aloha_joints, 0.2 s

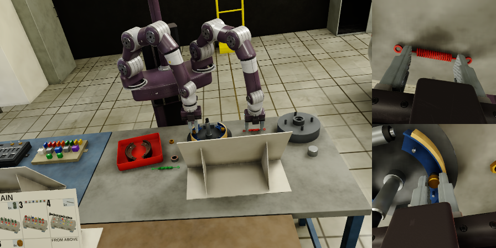R joints -39 29 36 97 -1 18 58, 336 36 958, 1 0 -100, -30 -95 0, 17. L joints 23 45 37 86 -21 26 -19, 344 347 881, -25 7 -97, -29 -96 1, 65. Torso joints 828. Base. Camera 1500 -162 1773, -83 12 -55, 23 96 -15
[0.398, 0.779, 0.638, 1.504, -0.372, 0.452, -0.339, 0.69, -0.687, 0.502, 0.622, 1.697, -0.016, 0.313, 1.009, 0.18, 0.828, 0.000, 0.000, 0.000]

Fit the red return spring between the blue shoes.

[0.398, 0.780, 0.638, 1.504, -0.370, 0.453, -0.340, 0.26, -0.689, 0.503, 0.620, 1.695, -0.015, 0.317, 1.011, 0.34, 0.828, 0.000, 0.000, 0.000]
